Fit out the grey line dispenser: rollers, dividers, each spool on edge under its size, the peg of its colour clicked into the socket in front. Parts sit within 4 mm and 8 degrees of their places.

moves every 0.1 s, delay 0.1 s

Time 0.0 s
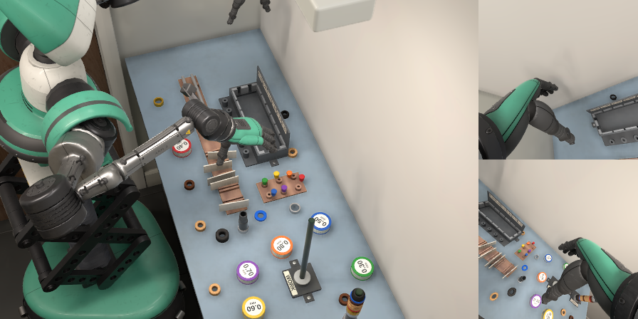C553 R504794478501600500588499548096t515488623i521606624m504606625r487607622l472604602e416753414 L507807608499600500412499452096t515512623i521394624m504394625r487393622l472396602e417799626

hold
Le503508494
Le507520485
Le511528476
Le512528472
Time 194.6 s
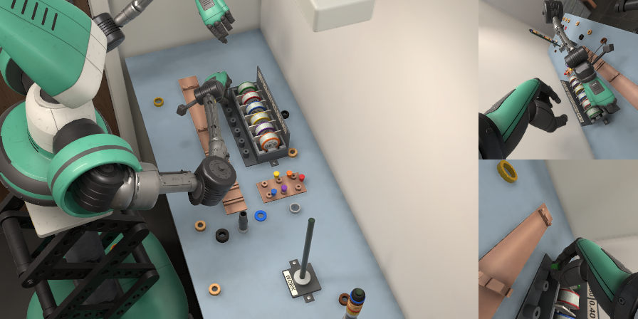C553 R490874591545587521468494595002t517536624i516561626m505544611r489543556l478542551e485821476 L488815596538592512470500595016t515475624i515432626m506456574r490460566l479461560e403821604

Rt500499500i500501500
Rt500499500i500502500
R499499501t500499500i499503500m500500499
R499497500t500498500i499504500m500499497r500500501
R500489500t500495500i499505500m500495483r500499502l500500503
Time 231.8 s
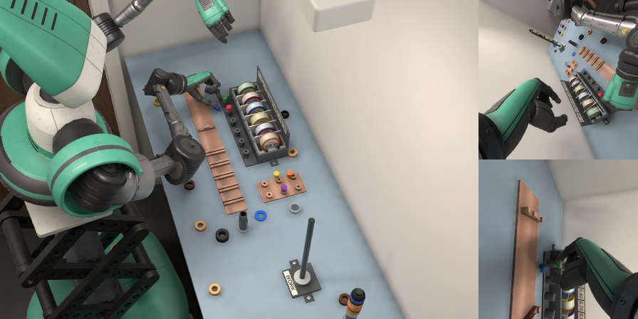C553 R483875589566572480540489591010t515530624i515565625m506544575r490540566l478539560e465826496 L488815596538592512470500595016t515475624i515432626m506456574r490460566l479461560e403821604

R500501500500500500500
hold
hold
R500500500
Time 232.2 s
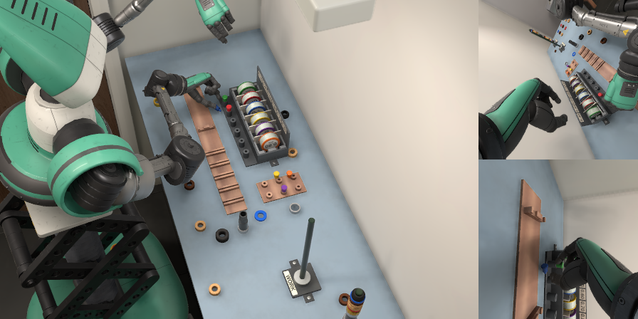C553 R483875589566572480540489591010t515530624i515565625m506544575r490540566l478539560e465827496 L488815596538592512470500595016t515475624i515432626m506456574r490460566l479461560e403821604

hold
R500501499500498500500
R500504498500495500500
R500508498500495500500
R500512498
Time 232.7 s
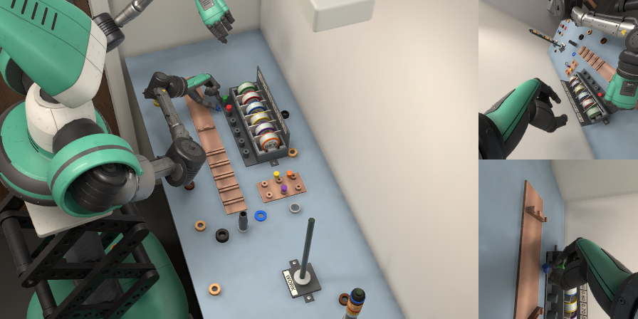C553 R483877589567572483536489593010t515530624i515565625m506544575r490540566l478539560e466828494 L488815596538592512470500595016t515475624i515432626m506456574r490460566l479461560e403821604

R500513500
R500511500
R499508500
hold
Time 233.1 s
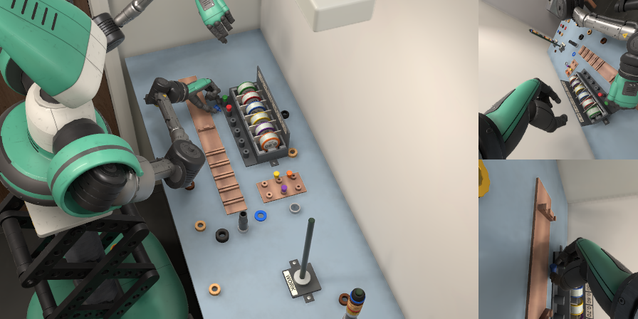C553 R483882589567572483536489593010t515530624i515565625m506544575r490540566l478539560e465829494 L488815596538592512470500595016t515475624i515432626m506456574r490460566l479461560e403821604

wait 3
Rt501501500i500499500
Rt501503500i500496500
hold
Rt501503500i500496500
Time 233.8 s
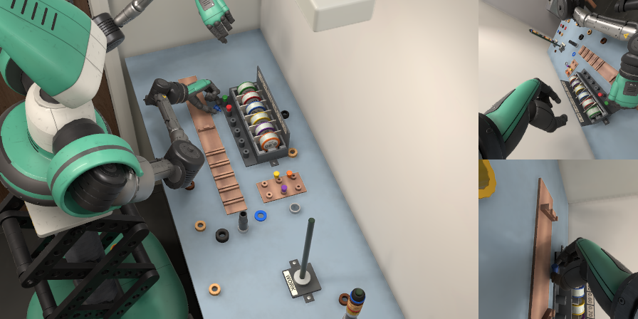C553 R483882589567572483536489593008t514531624i515564625m506544575r490540566l478539560e465829494 L488815596538592512470500595016t515475624i515432626m506456574r490460566l479461560e403821604

Rt501503500i500496500
Rt501499500i500499500
Rt502504499i501495498m500500499r500500499l501500499
Rt502510497i502490496m500500497r500500497l501500497
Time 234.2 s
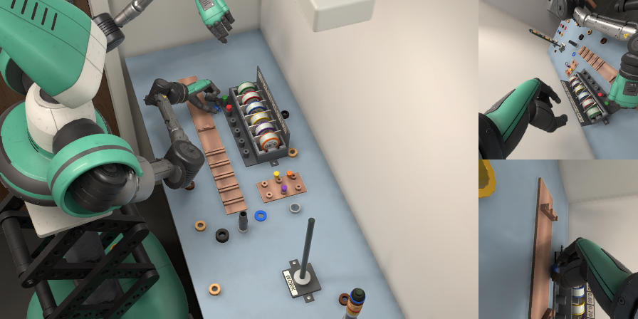C553 R483882589567572483536489593005t514532624i515561626m506544575r490540566l478539560e465829494 L488815596538592512470500595016t515475624i515432626m506456574r490460566l479461560e403821604

Rt502514496i502487495
Rt502510497i501491497m500500497r500500497
Rt501505499i500496499m500500497r500500497l501501497
Rt501503499i500497499m500500497
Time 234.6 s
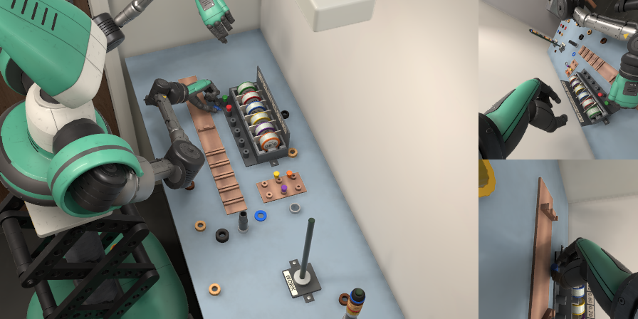C553 R483882589567572483536489593001t514534623i516558624m506544572r491540563l479539557e465829494 L488815596538592512470500595016t515475624i515432626m506456574r490460566l479461560e403821604

Rm500500497r500500497
Rm500500497l500501498
R500494500t501504499m500500497r499501498
R500485500
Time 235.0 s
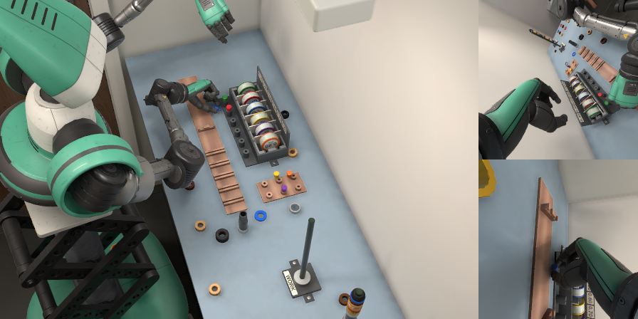C553 R483882589567572483536489593003t514533624i516558624m506544568r491540560l479540554e465829494 L488815596538592512470500595016t515475624i515432626m506456574r490460566l479461560e403821604

R501472500500499501500
R501462500500499503500e515488497
R502454499501498507500e521484495
R503449496501497512500t501505499i501496499m500500499r500501499l500500499e526480491
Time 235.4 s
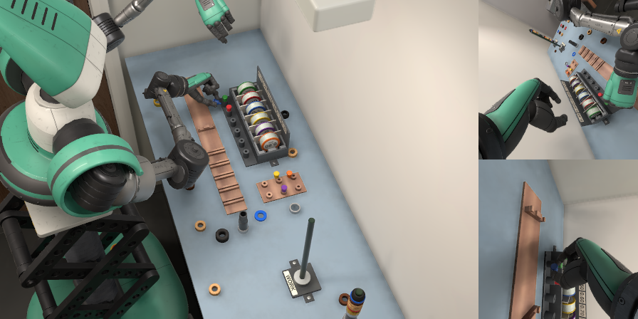C553 R483872589566574484535489593003t514533624i516558624m506544566r490541559l479541553e468827493 L488815596538592512470500595016t515475624i515432626m506456574r490460566l479461560e403821604

R508454488501496516500e528485481
R513467478501495518500t501507498i501494498m500501498e527493470
R518484469502495520500t501508498i501492498m500501498r500501499l500501499e525502459
R521495463502495520500t501509497i501491497m500501498r500501498e522505452
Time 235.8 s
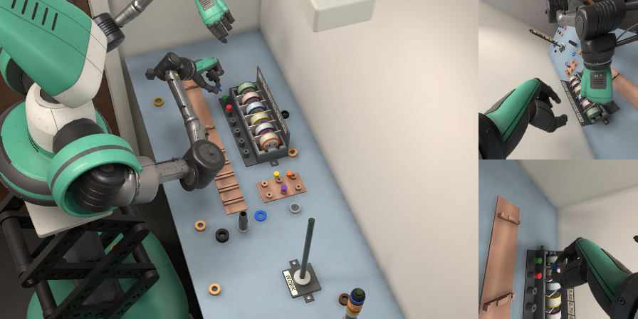C553 R485856585551585488531494595003t514534624i516558625m506544565r490542558l478541552e479821486 L488815596538592512470500595016t515475624i515432626m506456574r490460566l479461560e403821605

R522503459502495520500t501511497i501490497
R523506457502495520500t502512496i502489496m500500499r500501499l500500499
R523509456502495520500
R524509457502494520500t502512496i502488496
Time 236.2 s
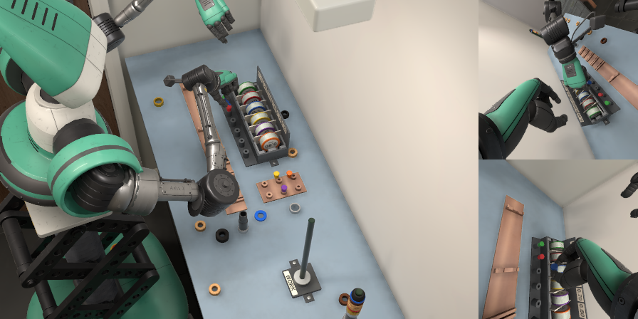C553 R493856569526596494525499597002t514535624i516558625m506545564r490543556l478542551e487824466 L488815596538592512470500595016t515475624i515432626m506456574r490460566l479461560e403821604

R524510457502494520500
R525509457502495520500
R524510456502495520500
R524509457502495520500
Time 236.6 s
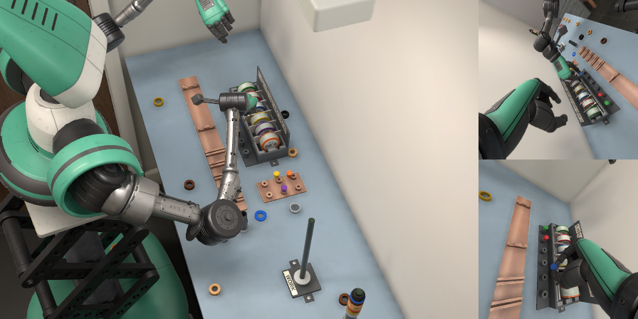C553 R503860550496600498516502599002t514535623i516557625m506545563r490543556l478541551e488824443 L488815596538592512470500595016t515475624i515432626m506456574r490460566l479461560e403821604

R523510457502495520500
R523510457502494520500
R523510457502494520500
R523510458502494520500
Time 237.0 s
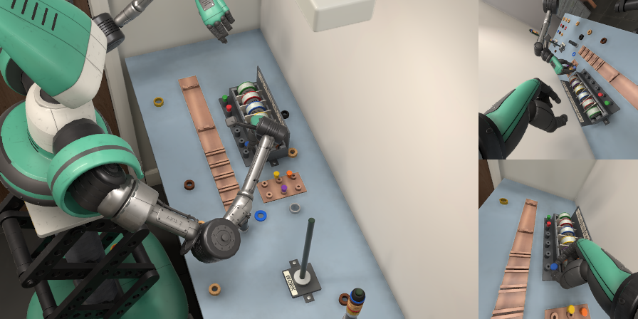C553 R510863535473596500509503600002t514535623i516557625m506545563r490543556l478541551e487824436 L488815596538592512470500595016t515475624i515432626m506456574r490460566l479461560e403821604

R523510458501494519500
R523511458501494519500
R522512460501495518500
R519514465502495516500
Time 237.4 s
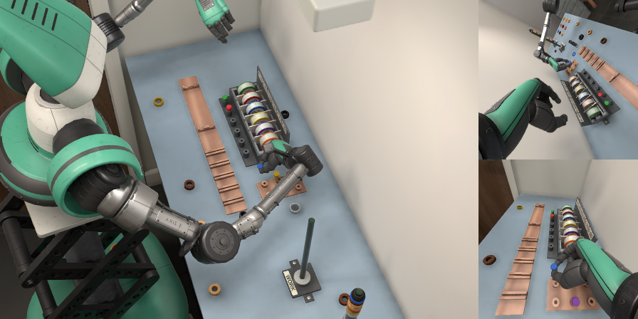C553 R520868516445584499500501600002t514535623i516557625m506545563r490543556l478541551e488824437 L488815596538592512470500595016t515475624i515432626m506456574r490460566l479461560e403821604

R513516474501496512500
R507516487500498506500
R502514496
R500508499499500500500t501507498i501492497
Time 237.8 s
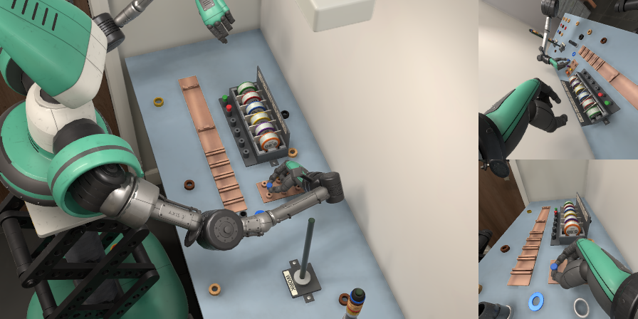C553 R524873507434575498495499600002t514535623i516557625m506545563r490543556l478541551e489823444 L488815596538592512470500595016t515475624i515432626m506456574r490460566l479461560e403821604

Rt501504500i501496499
Rt501504499m500500501r500500501l501500501
hold
R500500500t501506498i500494498r500499501
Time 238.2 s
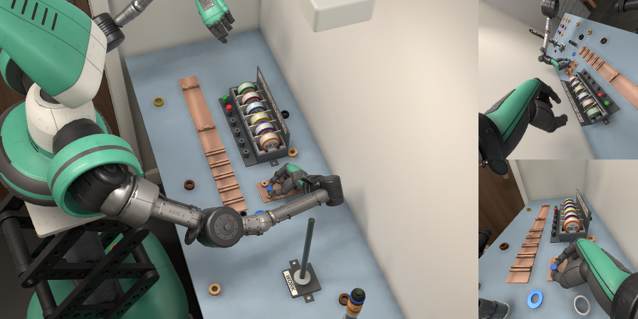C553 R524875507434575497495500600003t514534624i516558625m506545563r490543557l478541551e489823445 L488815596538592512470500595016t515475624i515432626m506456574r490460566l479461560e403821604

hold
hold
R500500500
R500501500499499499500
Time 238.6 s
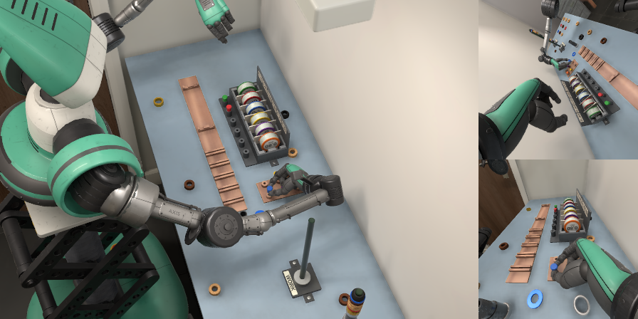C553 R524875507434575497495500600003t514534624i516558625m507545564r490542557l479541552e489823445 L488815596538592512470500595016t515475624i515432626m506456574r490460566l479461560e403821604

R499502500m500499501l500500501
R499502500
R500503500
R500504500
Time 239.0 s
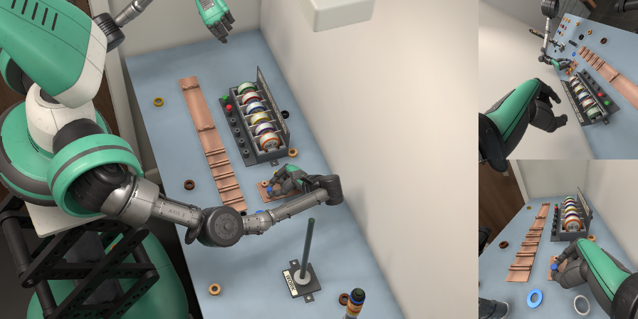C553 R524876507435576496495501600002t514534624i516558625m507544565r490542557l478541553e489823445 L488815596538592512470500595016t515475624i515432626m506456574r490460566l479461560e403821604

R500505500
R500505500
hold
Rt501507498i501493498
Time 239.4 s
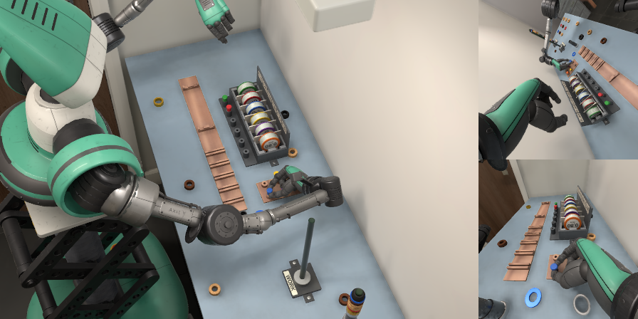C553 R524878507435576496495501600002t514534624i516558625m507544565r490542557l478541553e489823447 L488815596538592512470500595016t515475624i515432626m506456574r490460566l479461560e403821604

Rt501509498i501491497m500501499r500501499l500500499
hold
hold
Rm500500499
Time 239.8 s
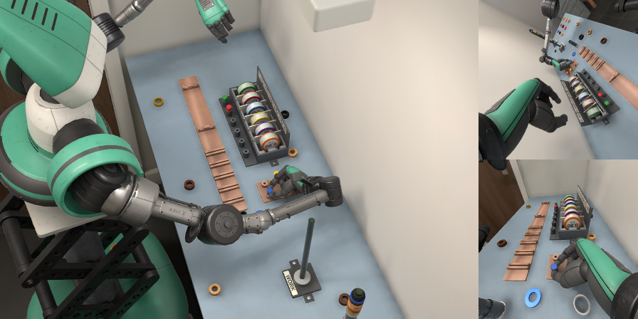C553 R524878507435576496494501600002t514534624i516558625m507545564r490543557l478541552e489823447 L488815596538592512470500595016t515475624i515432626m506456574r490460566l479461560e403821604

Rl500500499
R499502499
R499503499500501501500
R499503499t501510497i501490497r499500499
R499503499t502512496i502489496
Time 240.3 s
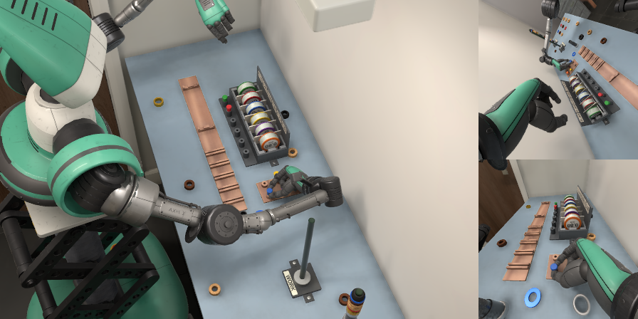C553 R525878507435576496495500600002t514534624i516557625m507545563r490543557l478541551e489823447 L488815596538592512470500595016t515475624i515432626m506456574r490460566l479461560e403821604

Rt502513496i502488496
Rt502514495i502488495
hold
hold
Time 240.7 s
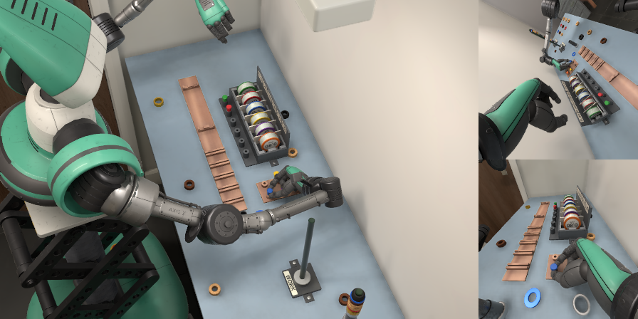C553 R525878507435576497495500600001t514534624i516557625m507545563r489543556l478541551e489823447 L488815596538592512470500595016t515475624i515432626m506456574r490460566l479461560e403821604

Rt501507498i501494498
Rt500500501i500500501
Rt500499500i500501500
Rt500499500i500501500
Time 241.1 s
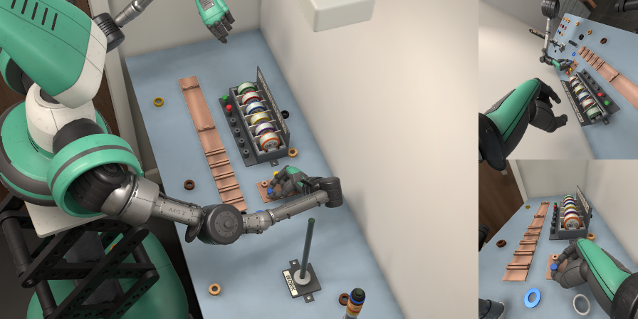C553 R525878507435576497495500600003t514533625i516558626m507545563r489543556l478541551e489823447 L488815596538592512470500595016t515475624i515432626m506456574r490460566l479461560e403821604

Rt500498499i499502499
Rt500498500i499503500
Rt500495500i499506500m500500503r500498503l501499503
Rt501497500m500500505r501497505
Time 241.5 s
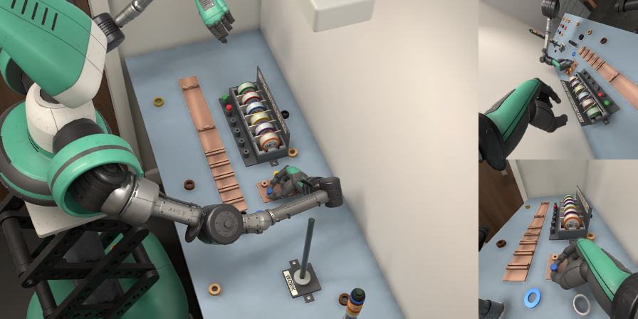C553 R525878507435576497495500600007t514531624i516560625m507545563r489543556l478541551e489823447 L488815596538592512470500595016t515475624i515432626m506456574r490460566l479461560e403821604

Ri500504500m500497506r501498509l501498506
Rm500499506r501499509
Rm500501504r500500508l500500503
Rm499501504r500500507l500500502
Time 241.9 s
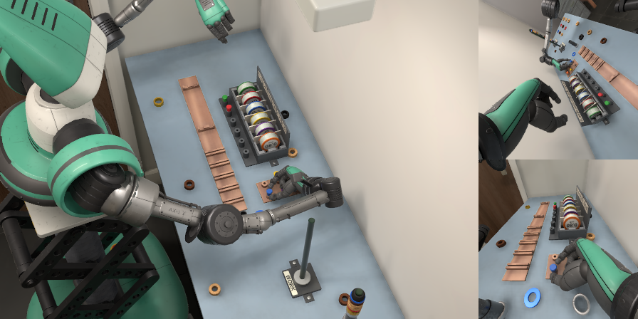C553 R525878507435576497495500600011t515528624i515565625m507543570r491540565l479539557e489823447 L488815596538592512470500595016t515475624i515432626m506456574r490460566l479461560e403821604

Rr499500506l500500502
hold
Rm500500502
Rr500501503l501500501
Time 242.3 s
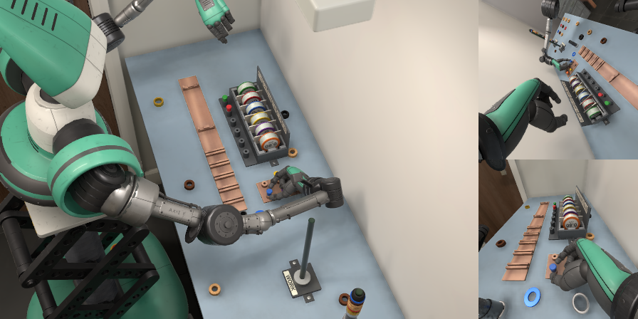C553 R525878507435576497496500600011t515528624i516565625m506543573r490539568l478539559e489823446 L488815596538592512470500595016t515475624i515432626m506456574r490460566l479461560e403821604

R497502500
R499496500r500501502
R502489500499499500500
R503486501500500496500r500501500e502494488
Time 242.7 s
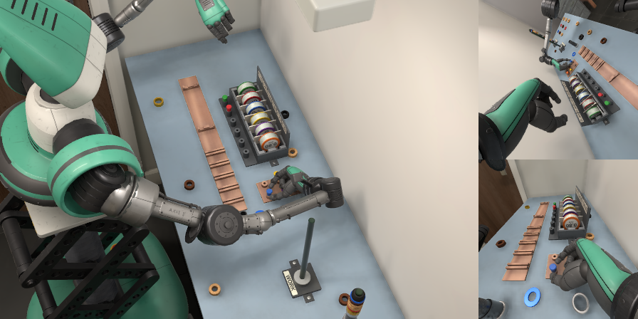C553 R525877507435576497496500600011t515528624i516566625m506543574r490540570l479539560e489823446 L488815596538592512470500595016t515475624i515432626m506456574r490460566l479461560e403821604

R502486501500500490500r500501498
R498490499500501485500r500501497
R496493499500501482500r500500498
R494495499501501481500r500500498
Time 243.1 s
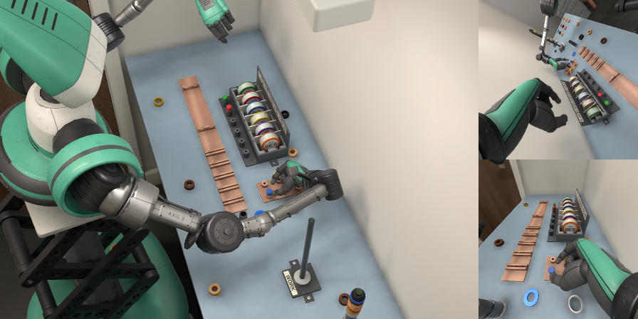C553 R526872507447585497496502600011t515528624i516566625m506543574r490541568l479539560e488822434 L488815596538592512470500595016t515475624i515432626m506456574r490460566l479461560e403821604

R494496500501501480500
R494497500501501480500r500499498
R494497500500501480500r500499499
R494498500500501480500
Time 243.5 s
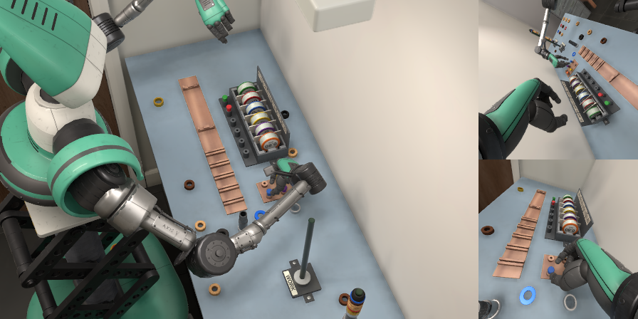C553 R525872507469595498498501600011t515528624i516566625m506543574r490541567l479539560e485822424 L488815596538592512470500595016t515475624i515432626m506456574r490460566l479461560e403821604

R494498499500501480500
R494499499501501480500
R494499500501501480500
R493500500500501481500
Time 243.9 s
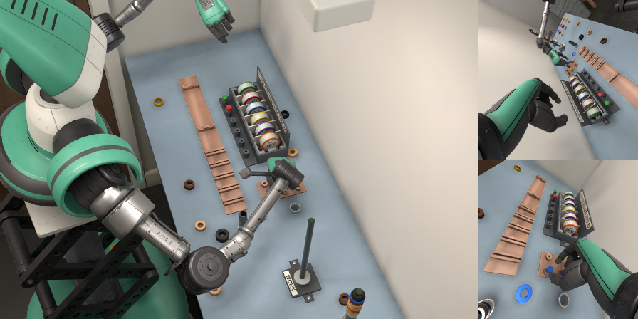C553 R524871506501600499500501600011t515528624i516566625m506543574r490540566l479539560e480819412 L488815596538592512470500595016t515475624i515432626m506456574r490460566l479461560e403821604

R494500500500501481500
R494501500500501480500
R494501500500501480500
R494501500500501482500
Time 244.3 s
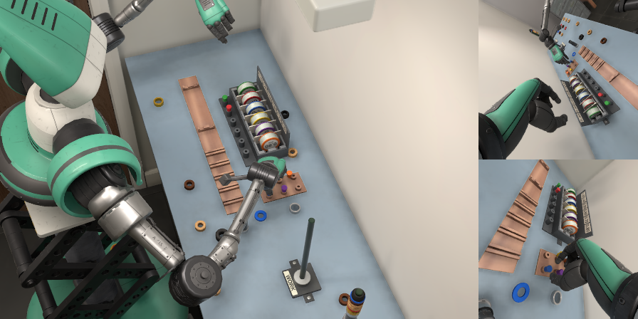C553 R523871506524597499502501600011t515528624i516566625m506543574r490540566l479539560e477817407 L488815596538592512470500595016t515475624i515432626m506456574r490460566l479461560e403821604

R495502500500501485500
R497503500500501488500
R498503500500500492500
R499502500500500496500
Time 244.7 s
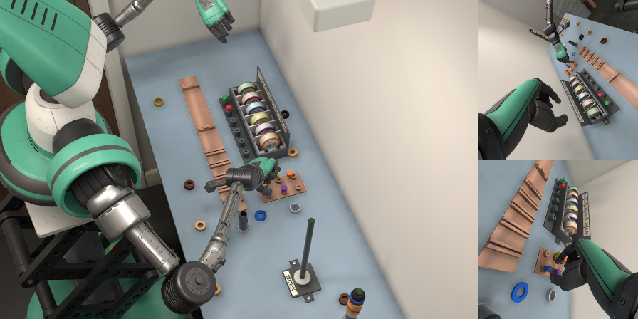C553 R522872506545589498503500600011t515528624i516566625m506543574r490540566l479539560e474818404 L488815596538592512470500595016t515475624i515432626m506456574r490460566l479461560e403821604

hold
hold
hold
R502502499501500499500
R504504499
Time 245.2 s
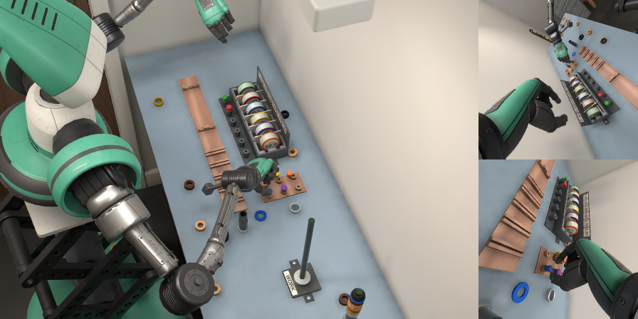C553 R522872506548588498503500600011t515528624i516566625m506543574r490540566l479539560e474818404 L488815596538592512470500595016t515475624i515432626m506456574r490460566l479461560e403821604

R503508499
R501511500
R499512500
R500510500
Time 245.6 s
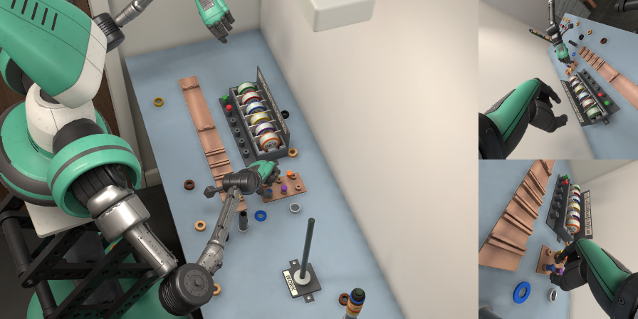C553 R523875506549587499503499600011t515528624i516566625m506543574r490540566l479539560e473819404 L488815596538592512470500595016t515475624i515432626m506456574r490460566l479461560e403821604

R500506500
hold
hold
R499500500
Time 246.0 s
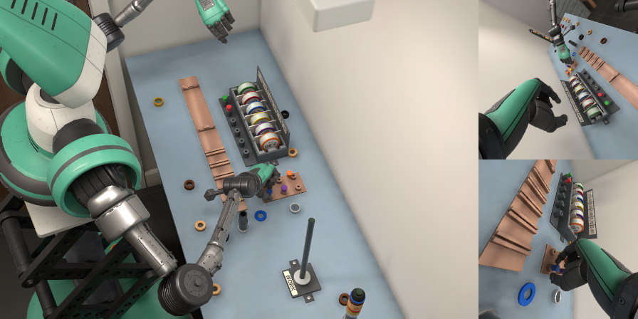C553 R523878506549587499503499600011t515528624i516566625m506543574r490540566l479539560e473820404 L488815596538592512470500595016t515475624i515432626m506456574r490460566l479461560e403821604

hold
Rt500504500i500496500
R499499501
hold
Rt500503500i500496500
Rt500503500i500496500
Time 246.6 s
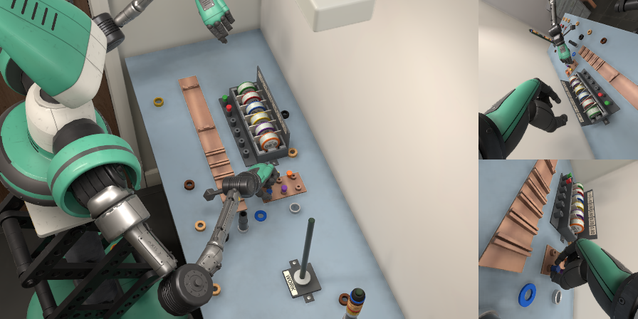C553 R522878506549587499503499600006t515532624i516562625m506543574r490540566l479539560e473821404 L488815596538592512470500595016t515475624i515432626m506456574r490460566l479461560e403821604

Rt500503500i500496500
Rt500499500i500495500
Rt501509497i502491497m500500499r500500499l500500499
Rt502519493i503482492m500500497r500500497l500500497
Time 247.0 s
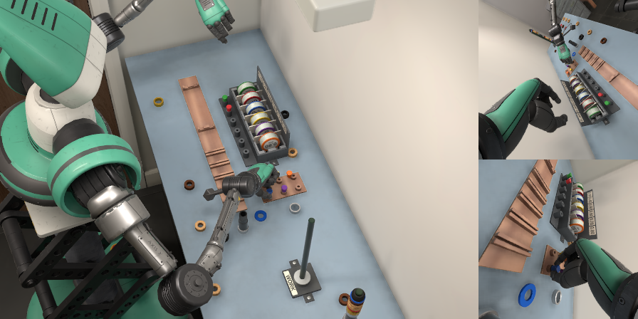C553 R522878506549587499503499600004t515533624i516559626m506544574r490540566l479539560e473821404 L488815596538592512470500595016t515475624i515432626m506456574r490460566l479461560e403821604

Rt503529488i505475487
Ri504477488m500500497r500500497
Rm500500497r500500497l501501498
Rt505527489i504477489m500500497l501501498
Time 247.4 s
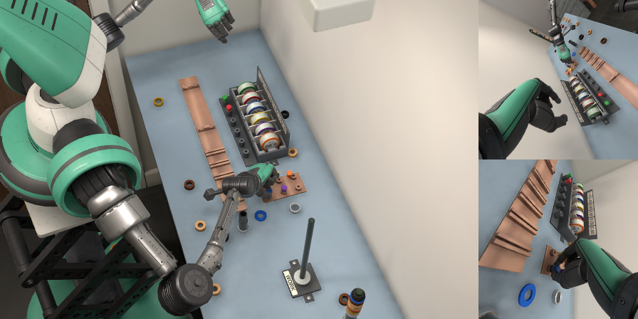C553 R522878506549587499503499600001t514534624i517556625m506544572r490540563l479539557e473821404 L488815596538592512470500595016t515475624i515432626m506456574r490460566l479461560e403821604

Rm500500497r500500497l501501498
Rm500500497r500500497l500500498
hold
Rt507526489m500500497r500501497l500500498
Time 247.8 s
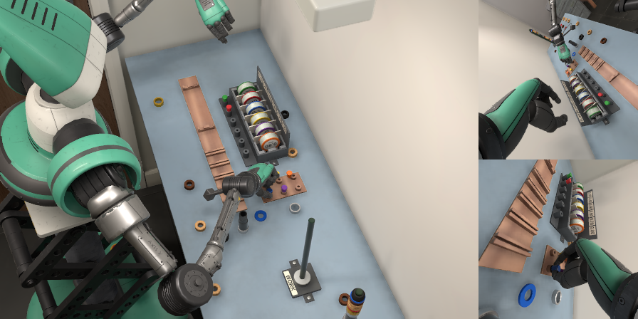C553 R522878506549587499503499600000t513535624i516557625m506544567r490540560l479540554e473821404 L488815596538592512470500595016t515475624i515432626m506456574r490460566l479461560e403821604

R500498500
R500490500m500500497l500501498
R499481501
R497474507500499499500m500501498r500501499
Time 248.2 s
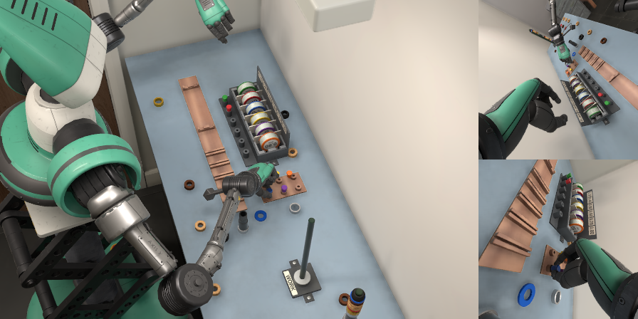C553 R522875506549587499503499600001t514535624i516557625m506544564r490541557l479541552e473819404 L488815596538592512470500595016t515475624i515432626m506456574r490460566l479461560e403821604

R494474516500497499500
R488482532501495500500
R483493545501493500500r499501499l500501499
R480499552501492500500e512523538
